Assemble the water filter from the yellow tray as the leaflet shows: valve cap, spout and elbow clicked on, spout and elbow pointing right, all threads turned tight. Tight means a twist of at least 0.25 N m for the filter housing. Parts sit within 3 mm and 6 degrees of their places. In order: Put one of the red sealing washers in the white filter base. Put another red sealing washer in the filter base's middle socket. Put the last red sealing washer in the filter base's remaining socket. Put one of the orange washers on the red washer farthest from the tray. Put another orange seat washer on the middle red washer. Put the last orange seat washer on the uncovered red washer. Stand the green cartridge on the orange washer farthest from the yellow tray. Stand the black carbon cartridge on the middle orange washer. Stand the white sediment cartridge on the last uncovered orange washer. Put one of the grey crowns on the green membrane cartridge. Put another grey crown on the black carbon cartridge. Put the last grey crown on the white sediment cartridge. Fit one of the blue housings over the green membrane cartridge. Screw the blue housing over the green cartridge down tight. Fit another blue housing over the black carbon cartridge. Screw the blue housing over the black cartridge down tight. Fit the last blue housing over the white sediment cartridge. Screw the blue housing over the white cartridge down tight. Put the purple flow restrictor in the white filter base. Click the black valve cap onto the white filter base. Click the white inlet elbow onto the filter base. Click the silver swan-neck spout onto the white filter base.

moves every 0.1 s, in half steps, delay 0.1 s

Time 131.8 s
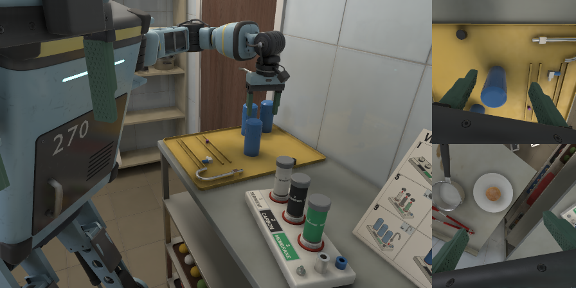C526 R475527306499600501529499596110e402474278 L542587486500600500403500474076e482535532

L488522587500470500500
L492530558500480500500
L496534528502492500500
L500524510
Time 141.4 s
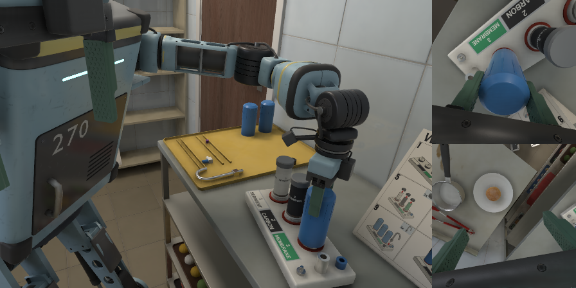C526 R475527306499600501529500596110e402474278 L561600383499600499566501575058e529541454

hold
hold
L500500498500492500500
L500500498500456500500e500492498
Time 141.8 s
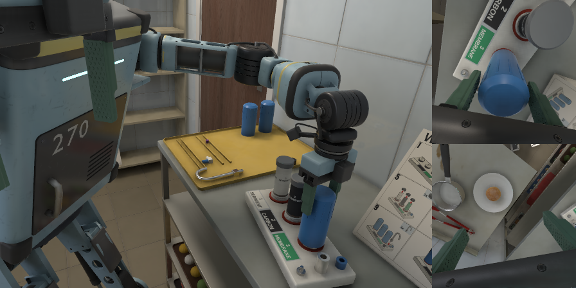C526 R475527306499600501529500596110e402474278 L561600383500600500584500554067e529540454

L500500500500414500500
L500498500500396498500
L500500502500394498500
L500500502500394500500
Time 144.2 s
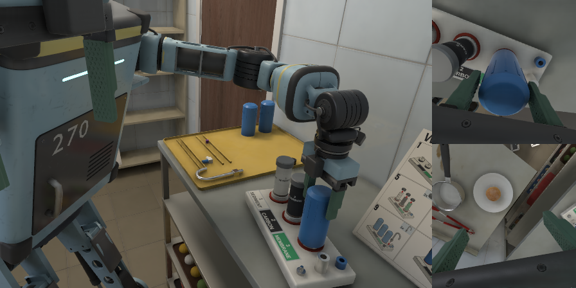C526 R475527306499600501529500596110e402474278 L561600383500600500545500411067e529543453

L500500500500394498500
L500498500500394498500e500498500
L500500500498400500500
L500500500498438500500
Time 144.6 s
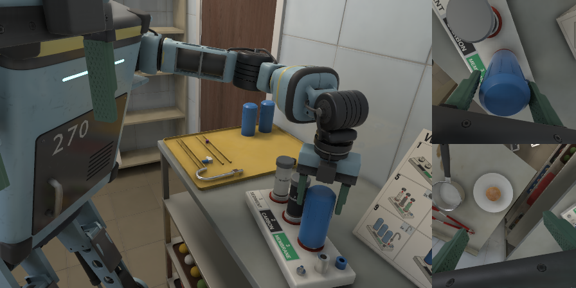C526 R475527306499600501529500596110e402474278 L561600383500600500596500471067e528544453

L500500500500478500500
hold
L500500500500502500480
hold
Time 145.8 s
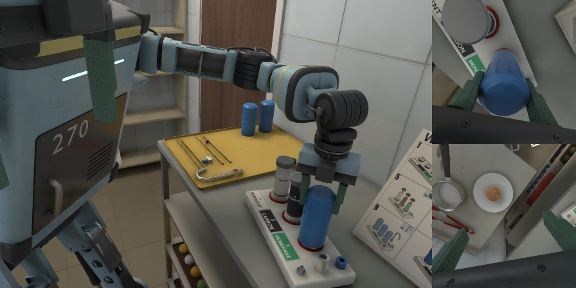C526 R475527306499600501529500596110e402474278 L561600383500600499585500448057e528544454

L498502502502606500500
L498502502502606500500
L498502502504606501500
L500502502504604501500
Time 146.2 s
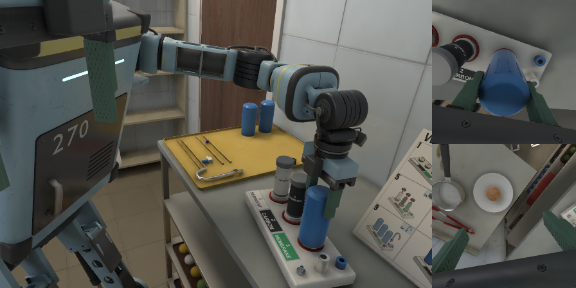C526 R475528306499600501529500596110e402474278 L561600383500600499522499403057e529543454

L500502502504604501500
L500502502504606499500
L500502502504606499500
L500502502504606499500
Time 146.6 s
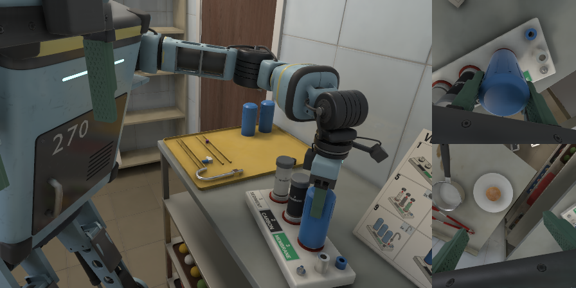C526 R475527306499600501529500596110e402474278 L561601383500600499446499416057e529543454

L500500502504604499500
L500500502502604498500
L500502502502604498500
L500502502502604498500
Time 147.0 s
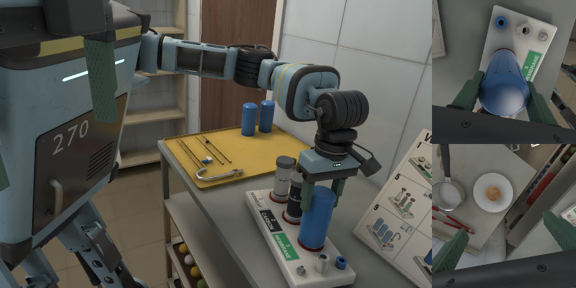C526 R475528306499600501529500596110e402474278 L561601383499600499402499480057e529542454

L502502502502606498500
L502502502502606498500
L502502502502606498500
L502502500500604498500
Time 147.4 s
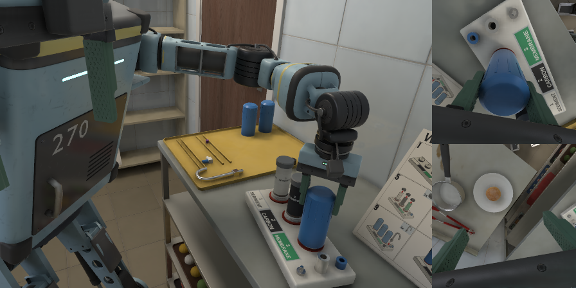C526 R475527306499600501529500596110e402474278 L561601383499600499418499557057e529542454

L502502500500604498500
L502502500500604498500
L502502500500604498500
L500502500500606498500
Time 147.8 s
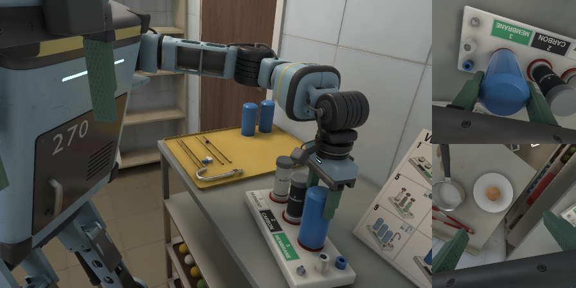C526 R475527306499600501529500596110e402474278 L561601383499600500483500598057e529541453

L500502500500606500500
L500500500500604500500
L500500500500596500500
L500500500500560500500
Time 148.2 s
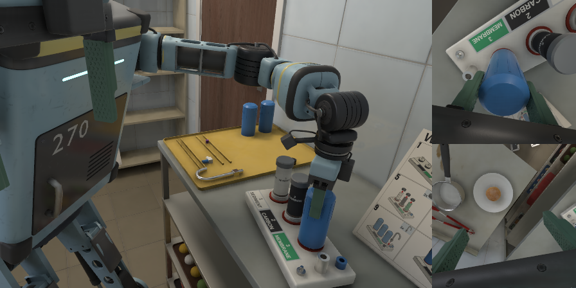C526 R475527306499600501529500596110e402474278 L561601383500600500559500581057e529541453

L500500500500522500500
hold
hold
L500500500500500500510
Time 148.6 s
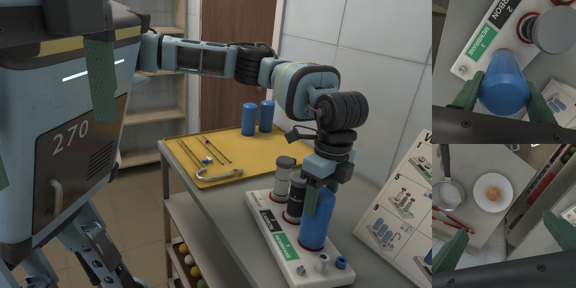C526 R475527306499600501529500596110e402474278 L561601383500600500578500562057e529541453

hold
hold
hold
L500500500500476500500
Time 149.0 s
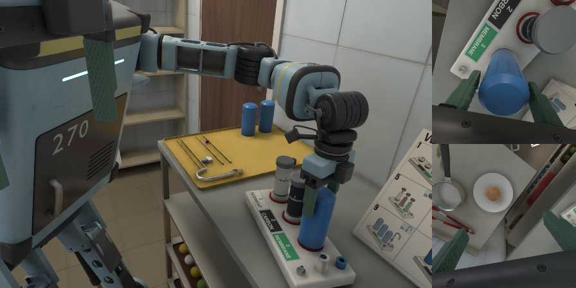C526 R475527306499600501529500596110e402474278 L561601383500600500578500562067e529541453

L500500500500434500500e500494500
L500500500500404498500
L502500500500396498500
L500500500500396500500
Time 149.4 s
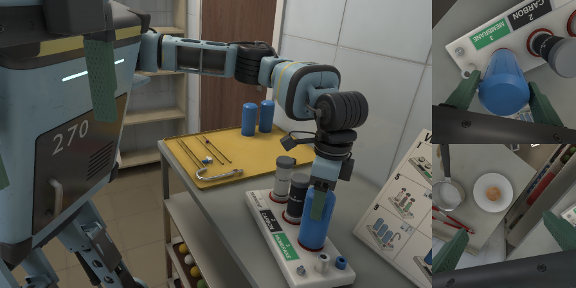C526 R475527306499600501529500596110e402474278 L561601383500600500536500593067e529540453

L500500500498396500500
L500500500498396500500
L500500502500394500500
L500500502500396500500
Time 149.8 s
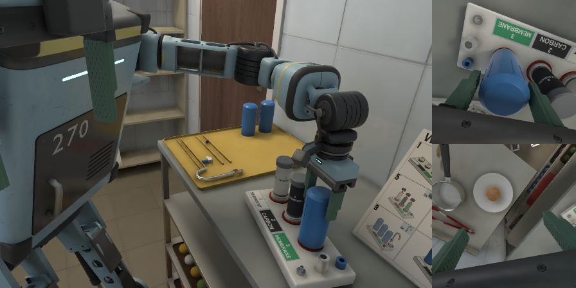C526 R475527306499600501529500596110e402474278 L561601383500600500458500591067e529541453

L500502500500396498500
L500502500500394498500
L500500500498396498500
L500500500498396500500
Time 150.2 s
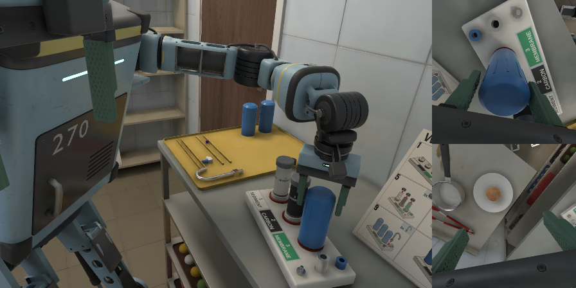C526 R475527306499600501529500596110e402474278 L561601383500600500406500533067e529542453

L498500500498396500500
L498500500500396500500e502496500
L500500500500396500500
L500498500500396498500
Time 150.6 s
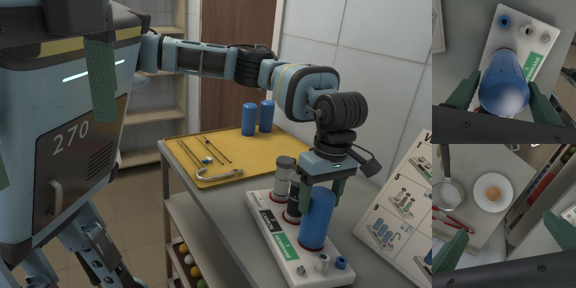C526 R475528306499600501529500596110e402474278 L561601384500600500410500456067e529542454

L500498500500396498500
L498502500500396500500
L498502500498396500500
L500500500498396500500
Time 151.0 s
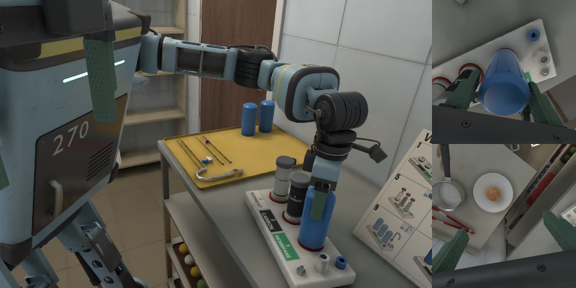C526 R475527306499600501529500596110e402474278 L561601383500600500469500405067e529542454

L500500500500394500500
L500500498500396500500
L500500498500396498500
L500500500500396498500
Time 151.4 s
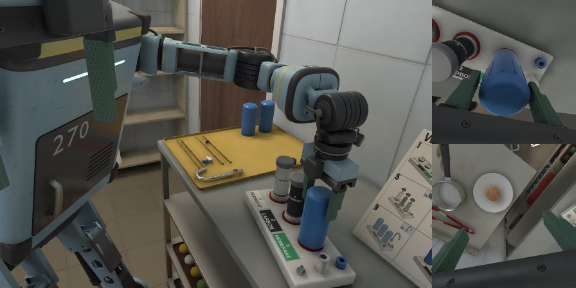C526 R475527306499600501529500596110e402474278 L561601383500600500547500411067e529544454

L500500500500396500500
L500500500500394500500
L500500500500396500500
L500500500498420500500e500496500
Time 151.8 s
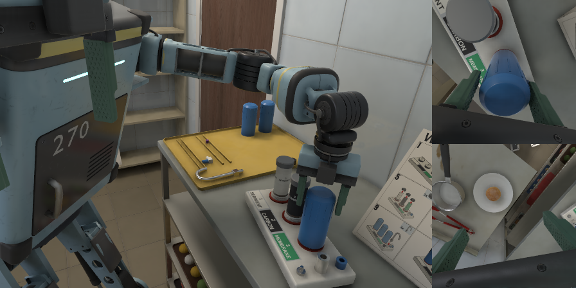C526 R475527306499600501529500596110e402474278 L561601383500600500596500472067e529545453

L502500500500462500500
hold
L500502500500500500500
L500500500500500500479
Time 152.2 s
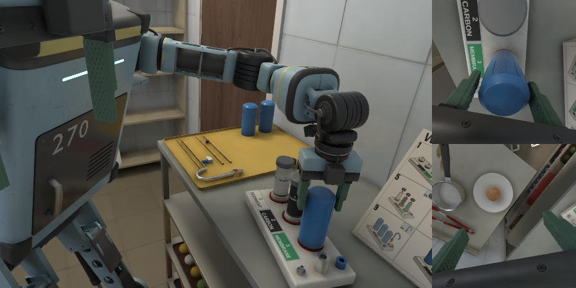C526 R475528306499600501529500596110e402474278 L561601383499600500600501498067e528544453

hold
hold
hold
L500500500500524500500
